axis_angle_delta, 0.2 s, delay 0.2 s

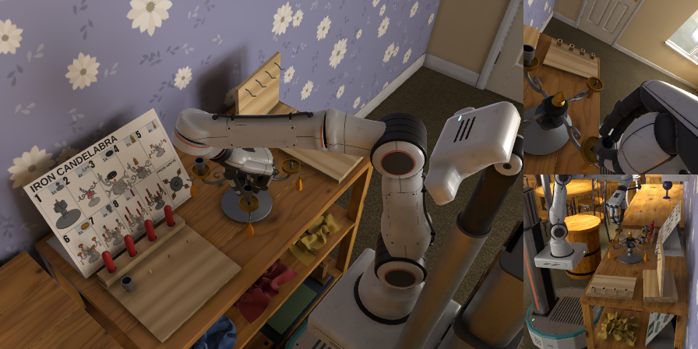R 465 98 229, 2 0 -100, -40 -92 -1, 19, tips 22 45 177, 34 85 179, 9 86 178, -14 60 80, -31 59 72. Base. Camera -103 727 1154, 44 -53 -72, -76 -65 1

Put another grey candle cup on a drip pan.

position: -0.1 -0.3 -0.2; rotation: -0.54 0.48 -0.69 1.5; gripper: 0.4; thumb: 0.1 1.3 -0.4; index: -0.2 -0.8 -0.2; middle: 0.0 -0.5 -0.1; ring: 0.0 0.0 0.0; little: 0.1 -0.1 0.0
base: 0.0 0.0 0.0
